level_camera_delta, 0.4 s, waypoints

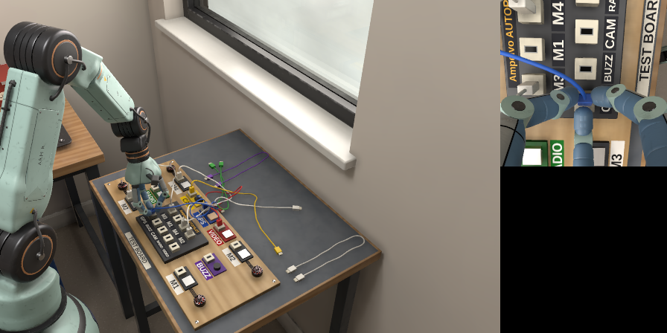R -268 875 948, 14 96 -23, -99 12 -9, 11, tips 0 -13 147, 13 9 147, -10 6 144. Base. Camera 934, 0 61 79, 100 0 0

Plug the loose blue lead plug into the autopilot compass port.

R497498506507495510489t500507497i494495497m501499499 B500500500
